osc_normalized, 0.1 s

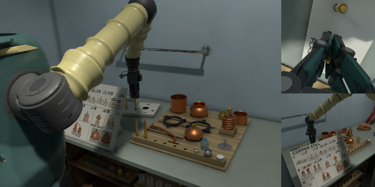R 820 111 877, -1 0 -100, 95 32 -1, 3. Camera -267 -781 1397, 74 58 -34, 60 -80 -6

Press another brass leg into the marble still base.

[0.008, 0.004, -0.012, -0.001, -0.015, 0.014, 1.00]
